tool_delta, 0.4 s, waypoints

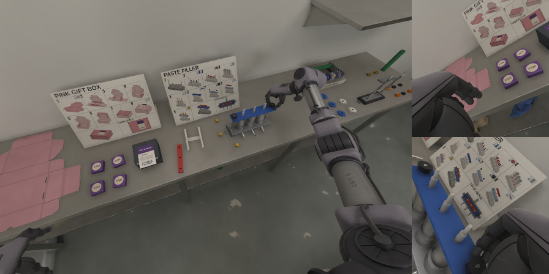R 350 629 601, 0 100 0, -78 0 62, 25, tips 15 22 125, 22 62 126, 5 61 126, -11 40 66, -27 38 60. L -456 559 -34, 0 100 0, 56 0 -83, 96, tips 15 12 123, 26 -105 124, 5 -106 125, -16 -106 122, -40 -102 103. Base. Head -34 58. Camera 776, 0 85 53, 100 0 0

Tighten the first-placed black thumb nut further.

R500499500500500546480t504541484i498478491m500482489r500500495l500500497 L500501500 B500500500
